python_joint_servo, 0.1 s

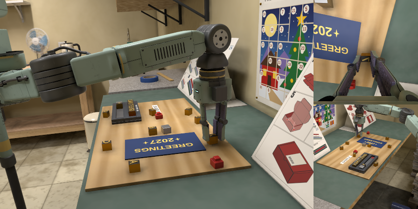R joints 57 99 -85 70 -83 97 -84, 805 -221 901, 0 0 -100, 99 16 0, 25. Torso joints 619. Camera 584 -831 1177, 12 95 -28, 99 -14 -7
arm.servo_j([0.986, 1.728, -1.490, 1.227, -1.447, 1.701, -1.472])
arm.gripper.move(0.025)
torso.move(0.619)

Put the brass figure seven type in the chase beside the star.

arm.servo_j([0.983, 1.762, -1.469, 1.221, -1.424, 1.731, -1.468])
arm.gripper.move(0.021)
